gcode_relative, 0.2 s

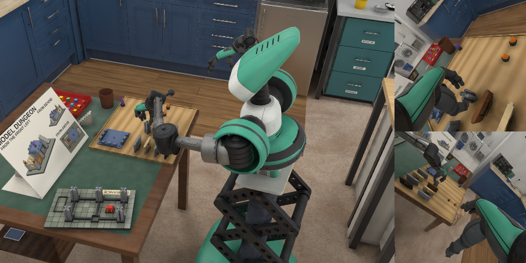R 336 -341 316, 1 0 -100, 98 20 1, 96, tips 15 -12 123, 21 106 124, 4 106 125, -13 107 122, -28 104 102. L 623 -110 83, 0 1 -100, -94 35 0, 38, tips 15 -21 125, 24 -73 125, 7 -73 126, -10 -40 66, -21 -39 59. Base. Camera -204 1206 1255, 30 -72 -62, -91 -42 4

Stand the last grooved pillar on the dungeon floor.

T2 G91 G1 X-0.4 Y0.4 Z-12.7 A0.0 B0.0 C0.0 S25.4
T2 M100 (thumb) -0.1 -7.1 0.0
T2 M100 (index) 0.0 5.1 0.0
T2 M100 (middle) 0.0 6.1 0.0
